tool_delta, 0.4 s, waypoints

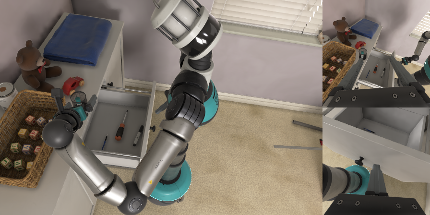R 87 1038 758, -62 77 -15, -23 1 97, 0. L -208 613 470, -3 52 85, 93 -29 21, 80. Camera 1199, 8 79 60, 99 -10 0

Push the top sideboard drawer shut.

R529513524 L500500500
